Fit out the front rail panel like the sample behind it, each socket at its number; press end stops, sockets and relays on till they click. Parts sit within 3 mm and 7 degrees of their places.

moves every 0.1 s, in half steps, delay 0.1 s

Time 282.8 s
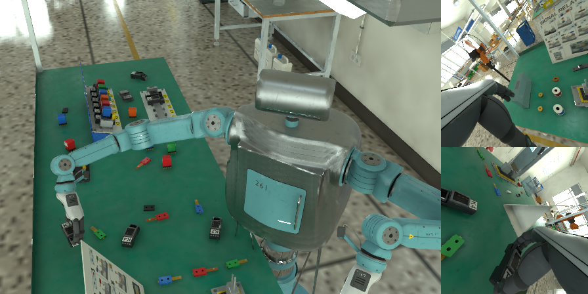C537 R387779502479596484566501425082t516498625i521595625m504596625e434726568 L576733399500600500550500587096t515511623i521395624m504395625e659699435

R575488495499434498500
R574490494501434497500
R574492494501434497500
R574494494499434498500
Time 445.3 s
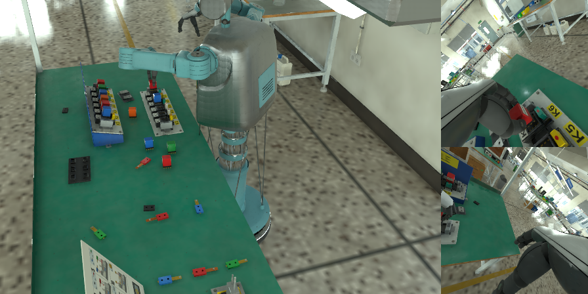C537 R462733820500600500411500546096t515489623i521604624m504605625e548710833 L417780766500600500531500405025t515473624i521433625m504433625e409705676

hold
Lt502479493i499514496m500507498
L501504497498500501500t502477492i499515495m500508497
L503510497496498501500t502476492i499516495
L504516499
L502518499
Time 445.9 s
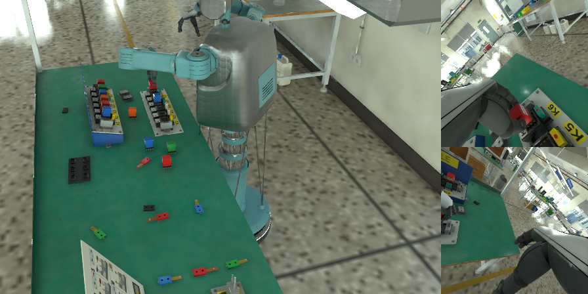C537 R462733820500600500411500546096t515489623i521604624m504605625e548710833 L418781765500600499531499405024t515472624i521433625m504433625e409706677

L500518500
L500514500
L500512500
L499514498
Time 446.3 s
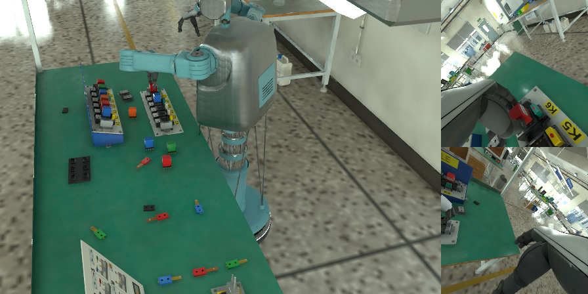C537 R462733820500600500411500546096t515489623i521604624m504605625e548710833 L418785765500600499532499405024t515472624i521433625m504433625e409709677

L499514498
L499518498
L499520498
L499522498
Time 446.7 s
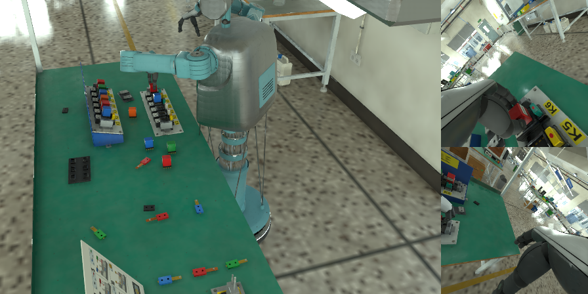C537 R462733820500600500411500546096t515489623i521604624m504605625e548710833 L418785766499600500531500405024t515473624i521434625m504433624e409709677

L499522498
hold
hold
L499510496t501487497i500508498m500504499
L499502496t500499500i500500501m500500501
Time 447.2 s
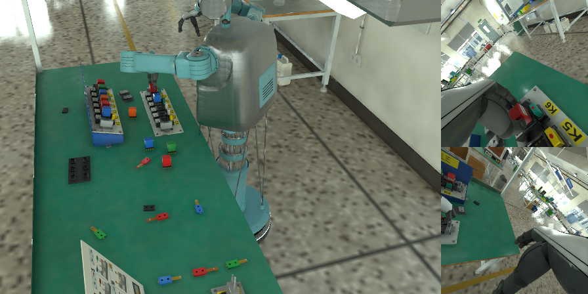C537 R462733820500600500411500546096t515489623i521604624m504605625e548710833 L418785765499600499532500405024t515473624i521434624m504433624e409709677

L499502498t500501500i500499500m500499500
L501502497t500501500i500499500m500498500
Lt500502499i500498499m500498499
Lt500503500i500498500m500498500
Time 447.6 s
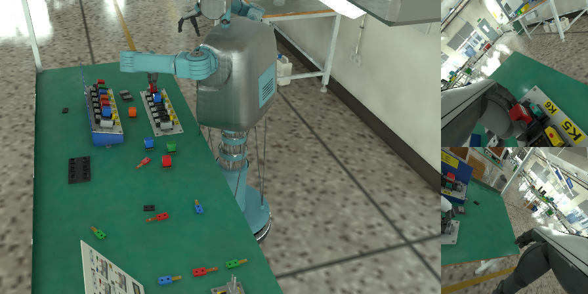C537 R462733820500600500411500546096t515489623i521604624m504605625e548710833 L418785765499600499532499405029t515475624i521431625m504431624e409709677

Lt500509500i500491500m500491500
Lt500514501i500483501m500485501
Lt500518501i500481501m500482501
L498494501t500517500i500484500m500484500
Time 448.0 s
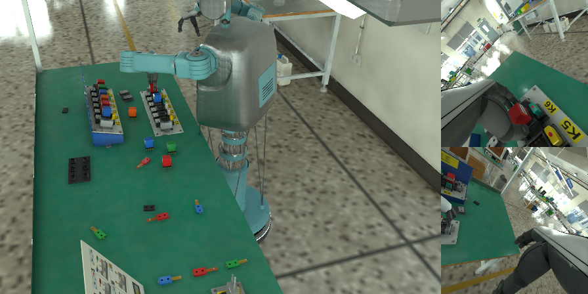C537 R462733820500600500411500546096t515489623i521604624m504605625e548710833 L418786765500600499532499405056t515488625i521416626m504417625e409709677

L498478501
L497460503501498502500
L493446505501492502500
L482444509502484499500
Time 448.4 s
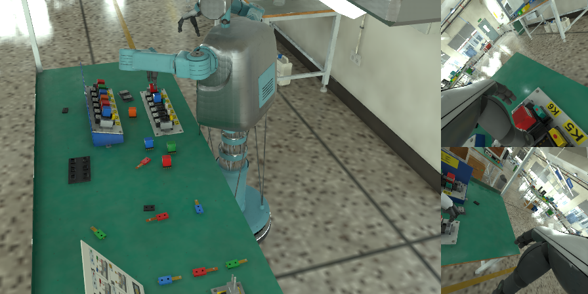C537 R462733820500600500411500546096t515489623i521604624m504605625e548710833 L417778766499600499534500406076t515499624i521408625m504407625e409705676

L464458513500476500500e502474510
L451474518500472500500e504482518
L452486520500474500500
L459494517500478500500
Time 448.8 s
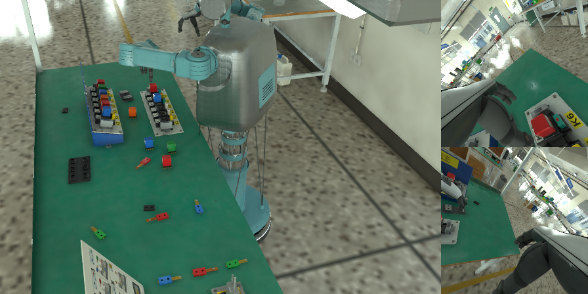C537 R462733820500600500411500546096t515489623i521604624m504605625e548710833 L408772769499600499550500414077t515499624i521408625m504407625e409702679

L468498512500484500500
L478500508500490500500
L489500504
hold
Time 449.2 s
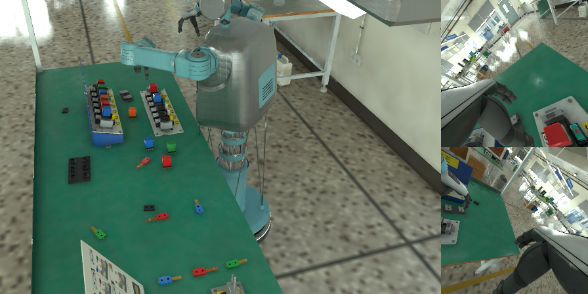C537 R462733820500600500411500546096t515489623i521604624m504605625e548710833 L403771771500600499557499418077t515499624i521408625m504407625e410702681

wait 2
B500499501
B499495508
B497489519
B495483531
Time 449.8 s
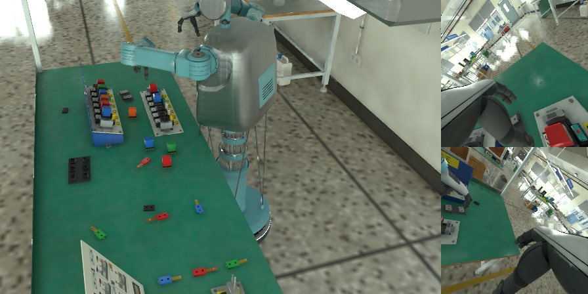C537 R461733820500600500411500546096t515489623i521604624m504605625e547710834 L403771770500600499558500419077t515499624i521408625m504407625e411702681

B494477541
B493471550
B492466559
B491462566
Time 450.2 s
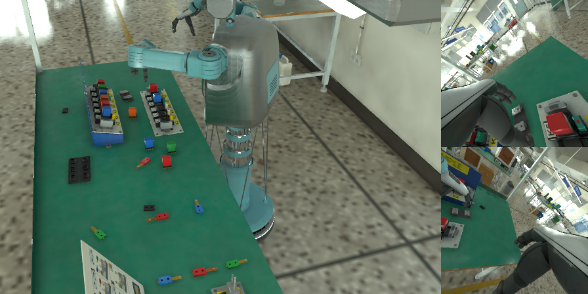C537 R452733819500600500405500532096t515489623i521604624m504605625e533710847 L402771762500600499569500428077t515499624i521408625m504407625e424702673

B491459570
B491457574
B491456576
B490457576
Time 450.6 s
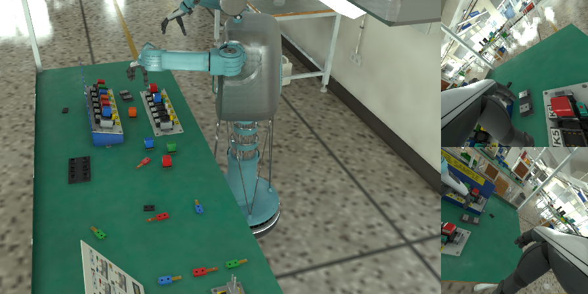C537 R440733816500600500401500514096t515489623i521604624m504605625e517710858 L402771750500600499582500442077t515499624i521408625m504407625e439702668

B490458574
B491459571
B492461567
B492465560
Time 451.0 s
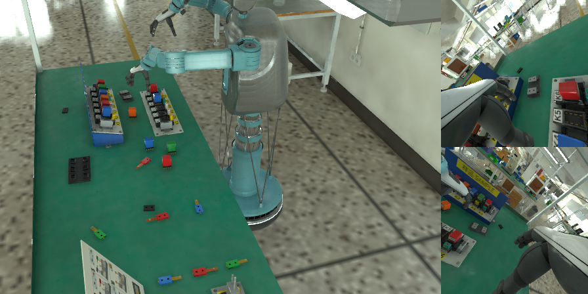C537 R426733809500600500401500488096t515489623i521604624m504605625e486710869 L406771735500600499594500465077t515499624i521408625m504407625e465702665

B493470552
B494476543
B495482533
B497488523
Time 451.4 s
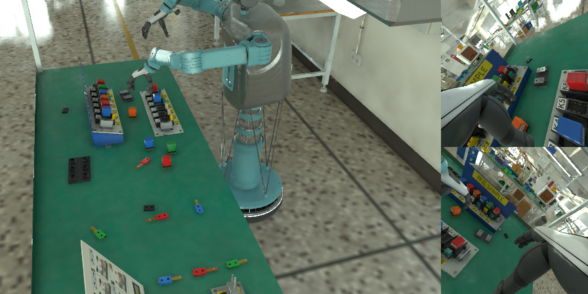C537 R418733803500600500404500473096t515489623i521604624m504605625e471710872 L409771727500600499598500480077t515499624i521408625m504407625e477702667

B498494512
hold
hold
hold
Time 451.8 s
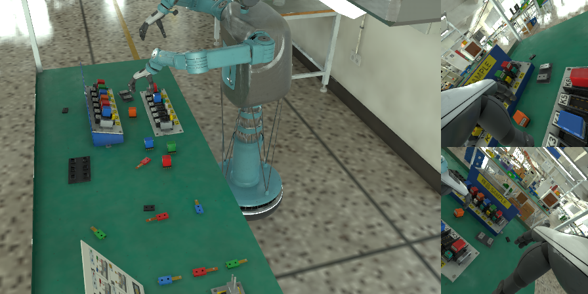C537 R417733801500600500405500470096t515489623i521604624m504605625e469710872 L410771725500600499599500483077t515499624i521408625m504407625e479702667

hold
L489504493500494500500
L476510488500488500500
L468522482500480500500
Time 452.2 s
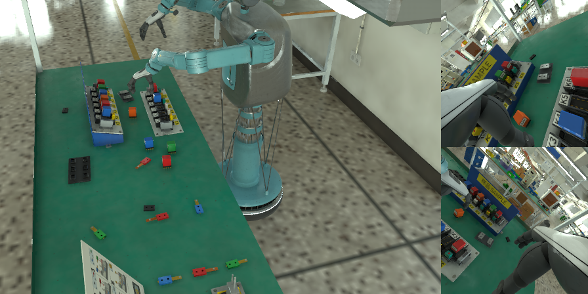C537 R417733801500600500405500470096t515489623i521604624m504605625e469710872 L409772724500600499599500486077t515499624i521408625m504407625e479703668

L463530480501474502500
L464532479501472502500
L464528479501474502500
L470520483500480500500
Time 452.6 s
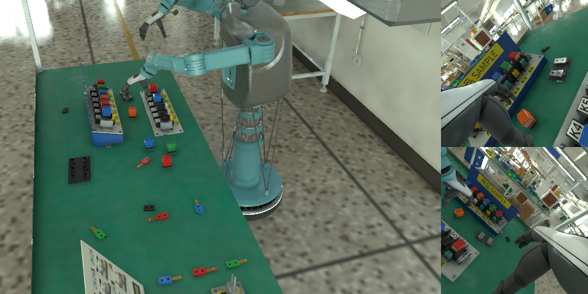C537 R417733801500600500405500470096t515489623i521604624m504605625e469710872 L401778720500600500600500504077t515499624i521408625m504407625e477709674

L476512488500488500500
L486504492500494500500
hold
hold
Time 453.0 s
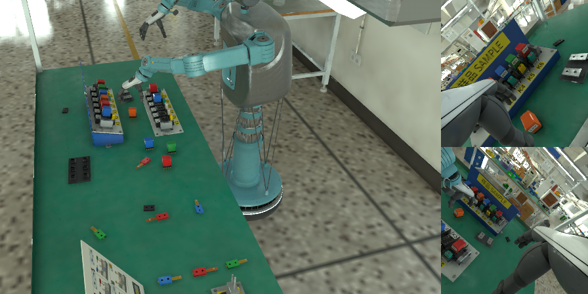C537 R417733801500600500405500470096t515489623i521604624m504605625e469710872 L397780718501600500599499512077t515499624i521408625m504407625e476710677

hold
L500522500501500502500t500494500i500506500m500506500
L500544500m500511500e500520511
L500556500t500494500i500506500m500505500
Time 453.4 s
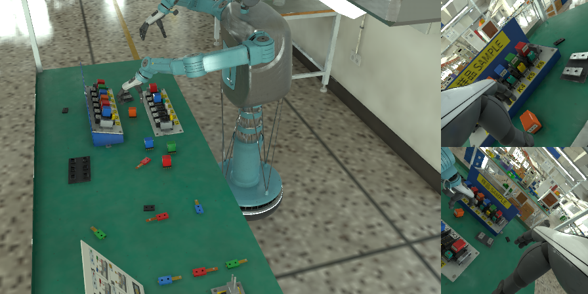C537 R417733801500600500405500470096t515489623i521604624m504605625e469710872 L397785718500600500599500512068t515495624i521412625m504412625e477713678

L498552501t500494500i500506500m500505500
L500540500t500495500i500505500m500503500
L500520500t500497500i500502500m500502500
L500508500t501489500i500507500m500505500
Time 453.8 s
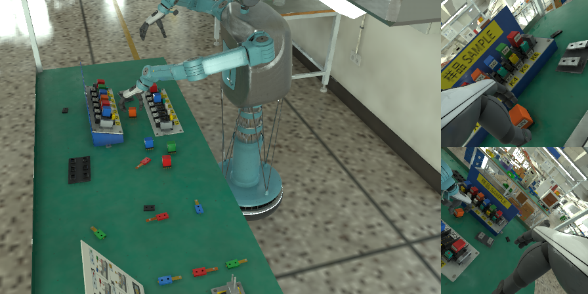C537 R417733801500600500405500470096t515489623i521604624m504605625e469710872 L397792718500600500599500512058t515490624i521417625m504417625e477717680

Lt500498500i500502500m500501500
Lt501490500i500507500m500504500
Lt500504500i500497500m500499500
Li500497500
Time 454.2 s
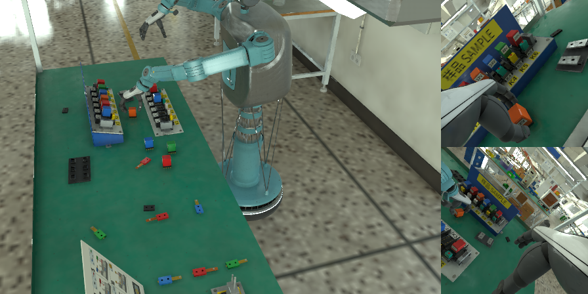C537 R417733801500600500405500470096t515489623i521604624m504605625e469710872 L397793718500600500599500512046t516483624i521422625m504420625e477718680

Lt499498500i500504500m500504500
Lt500489500i500512500m500511500
Lt500488500m500512500
L501500502t500489500m500511500
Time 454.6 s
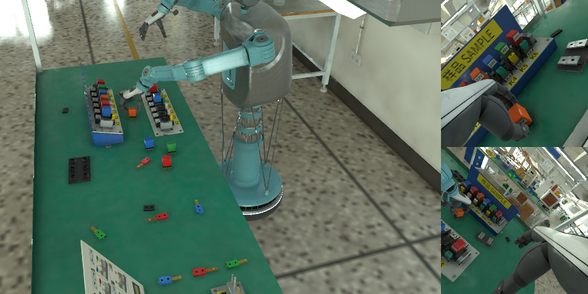C537 R417733801500600500405500470096t515489623i521604624m504605625e469710872 L397793718500600500599500512034t515478624i521429625m504428625e477718680

Lt500497499m501500500
Lt501489497i500507498m501501499
L500502500t501481495i499512497m501503498
Lt502481495m500505498
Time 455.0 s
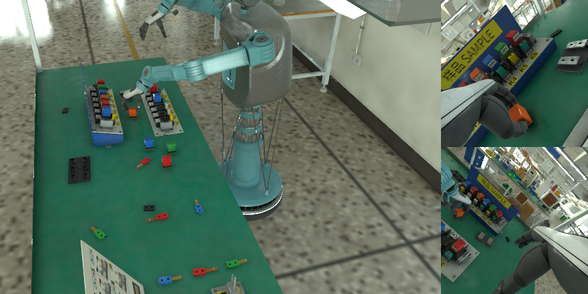C537 R417733801500600500405500470096t515489623i521604624m504605625e469710872 L397793718500600500599500512031t515476624i521430625m505429625e477718680

Lt502480495i499514496m500507498
Lm500508498
hold
Lm500507498
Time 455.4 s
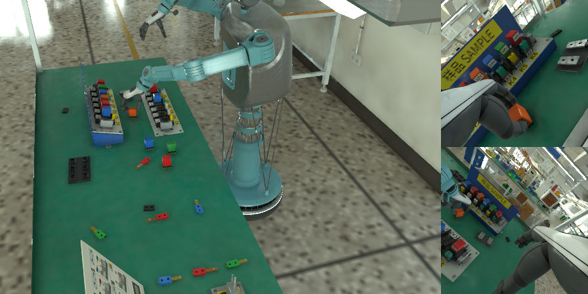C537 R417733801500600500405500470096t515489623i521604624m504605625e469710872 L397793718500600500599500512031t515476624i521431625m504430625e477718680

L501500497
hold
hold
hold
L500484500497500499500
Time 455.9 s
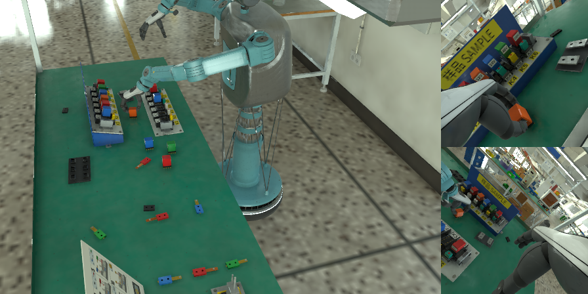C537 R417733801500600500405500470096t515489623i521604624m504605625e469710872 L397793718500600500599500512031t515476624i521431625m504430625e477718680

L503466503
L517450506500496500500
L538446511500490500500e501456468
L562450517500486500500e504456464
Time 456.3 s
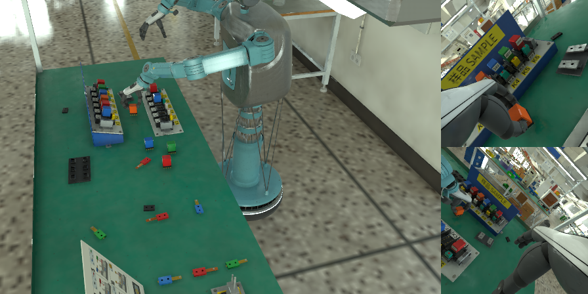C537 R417733801500600500405500470096t515489623i521604624m504605625e469710872 L400786719500600500599500514031t515476624i521431625m504430625e477712676

L582460525500486500500e505466468
L591472528500484500500e507476474
L593482527499484498500e503484486
L584492524499486498500e502494493
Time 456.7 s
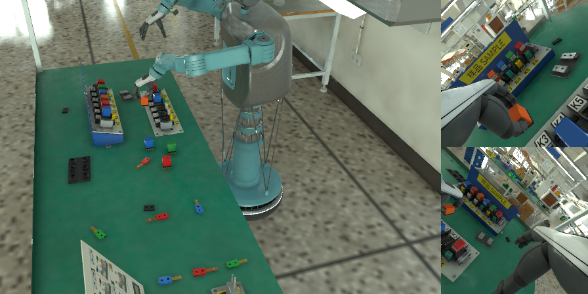C537 R417733801500600500405500470096t515489623i521604624m504605625e469710872 L417778724499600499597501525031t515476624i521431625m504430625e478706670

L570502521499488498500e500502500
L544512514e500508504
L522520507e500512504
L508516504e500510504
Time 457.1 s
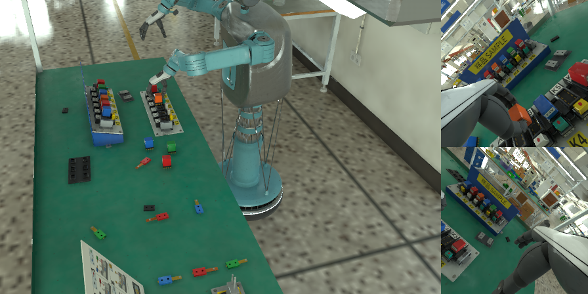C537 R417733802500600500405500470096t515489623i521604624m504605625e469710872 L429779727499600499595501531031t515476624i521431625m504430625e478707670

Le499502503
hold
hold
hold
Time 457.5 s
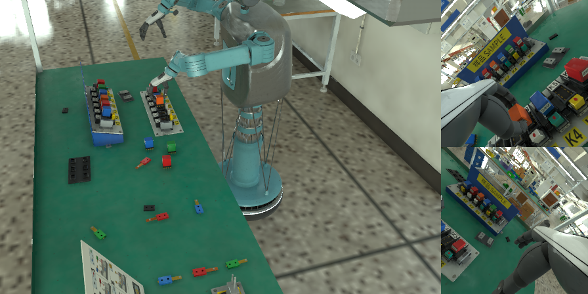C537 R417733801500600500405500470096t515489623i521604624m504605625e469710872 L430780727500600499595500531031t515476624i521431625m504430625e478708671

L500502500502498499500t502476493i500516496m500508498
L498506501t502475492i500517495
L497510499
L497516499
L500518500
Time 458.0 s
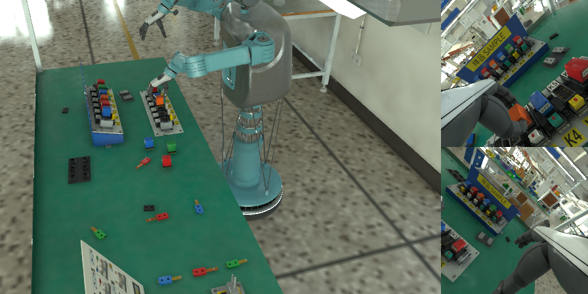C537 R417733801500600500405500470096t515489623i521604624m504605625e469710872 L429782727500600500595500532030t515476624i522431625m504430625e478709671

L500516500
L500514500
L500512500
L502512499
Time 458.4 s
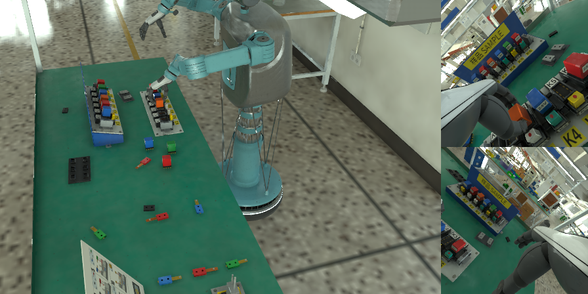C537 R417733801500600500405500470096t515489623i521604624m504605625e469710872 L429785727500600500595500532030t515476624i522431625m504430625e478711671

L502518499
L502520499
L502524499
hold
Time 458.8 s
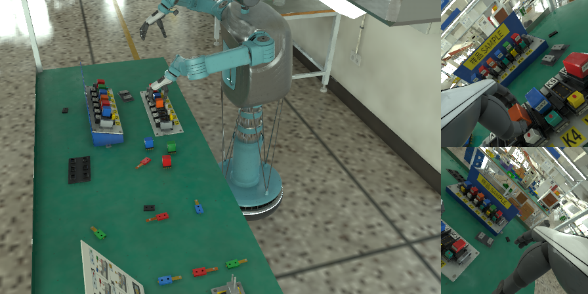C537 R417733801500600500405500470096t515489623i521604624m504605625e469710872 L429786727499600500595501532030t515476624i522431625m504430625e478712671

L502522499
hold
hold
L502512499t501487497i499508498m500504499
L502502499t500499500i500500501m500501500
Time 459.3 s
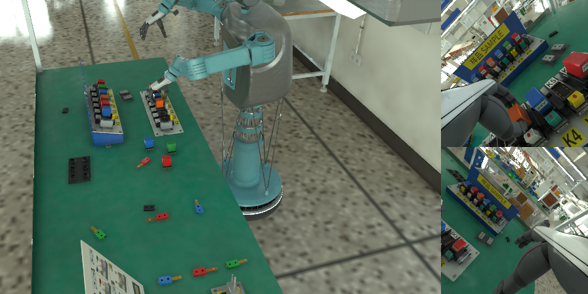C537 R417733801500600500405500470096t515489623i521604624m504605625e469710872 L429785727499600500595501532030t515476624i522432625m504430625e478712671

L502502499t500501500i500499500m500499500
Lt500501500i500499500m500498500
Lt500502500i500498500m500498500
Lt500502500i500498500m500497500
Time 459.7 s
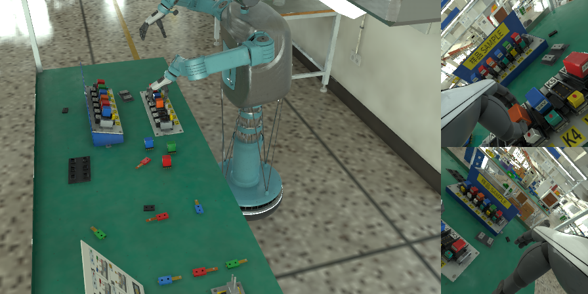C537 R417733802500600500405500470096t515489623i521604624m504605625e469710872 L429786727500600500595500532035t514479624i521429625m504428625e478712671

Lt500509500i500491500m500491500
Lt501513500i500485500m500487500
L500486500500498500500t501517500i500482500m500483500
L500466500t501514500i500486500m500487500
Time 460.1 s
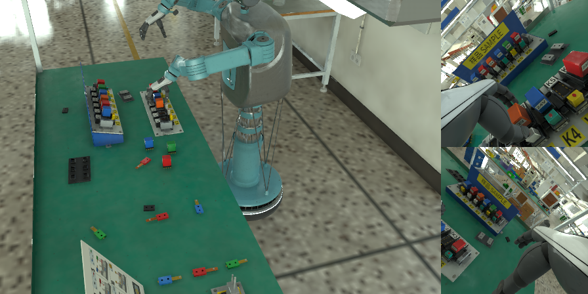C537 R417733801500600500405500470096t515489623i521604624m504605625e469710872 L429785727500600500595500532060t515490624i522415625m504415625e478711671

L498454484t500509500
L497454463e510462464
L496468433e522466445
L496486410e534480430
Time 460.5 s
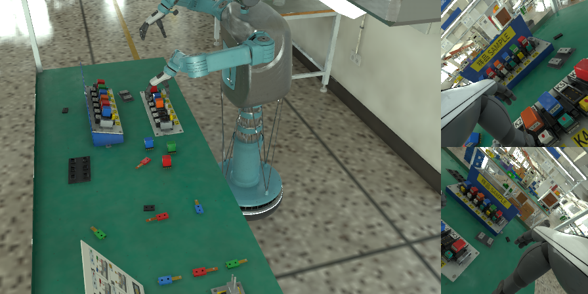C537 R417733801500600500405500470096t515489623i521604624m504605625e469710872 L429777722500600500595500533076t515499624i522408625m504408625e479707667

L495500395500502500500e545490421
L496508393e547494427
L496508393e551494432
L496510393e552496438
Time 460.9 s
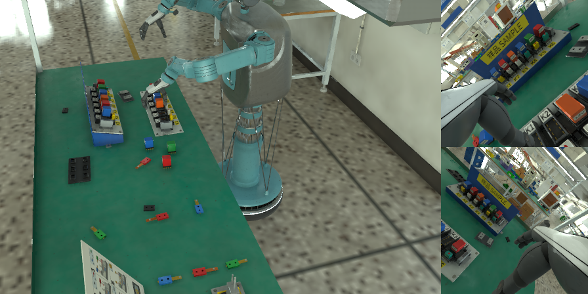C537 R417733801500600500405500470096t515489623i521604624m504605625e469710872 L428777697500600500595500532077t515500624i522407625m504408625e491703648

L494510393500502500500e552496444
L496512393e550498451
L494510393e552498455
L496510393e546498464
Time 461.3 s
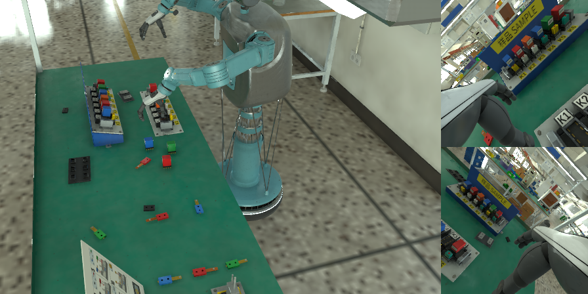C537 R417733801500600500405500470096t515489623i521604624m504605625e469710872 L427779675500600500595500531077t515500624i522407625m504408625e501702637

L496508403
L497504418
L498504437500502500500
L498502456
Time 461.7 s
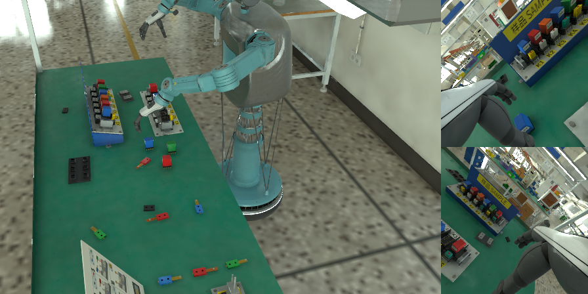C537 R417733801500600500405500470096t515489623i521604624m504605625e469710872 L426780657500600500595500530077t515499624i522407625m504408625e509702632

L497502475
L499500492
hold
hold
L497520499t500497500i500501500m500501500
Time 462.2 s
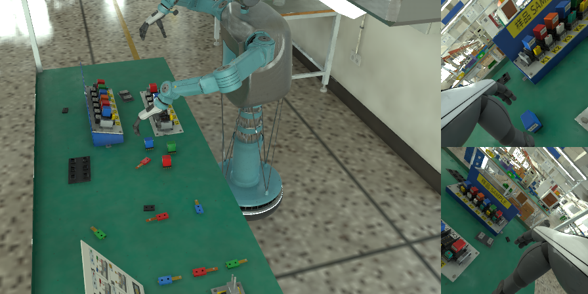C537 R417733801500600500405500470096t515489623i521604624m504605625e469710872 L426780654500600500595500530077t515499624i522407625m504408625e510702631

L496542500t500493500i500507500m500507500
L496554501i500511500m500510500e483524513
L499552503t500494500i500505500m500505500
L501538502t500494500i500505500m500505500
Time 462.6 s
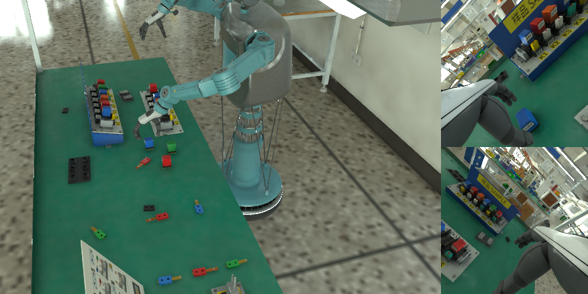C537 R417733801500600500405500470096t515489623i521604624m504605625e469710872 L425789654500600500595500530063t515494624i522415625m504415625e507707633

L500522500t500496500m500501500
Lt501489500i499508500m500504500
Lt500498500i500502500m500501500
Li500499500
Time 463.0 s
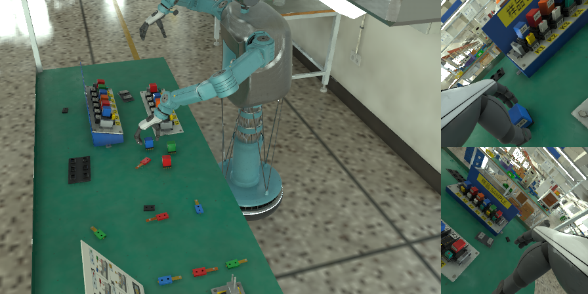C537 R417733801500600500405500470096t515489623i521604624m504605625e469710872 L425793654500600500595500530052t515486624i521421625m504418625e507709634

Li500497500
hold
Lt500494500i500507500m500506500
L503502501t500488500i500512500m500511500
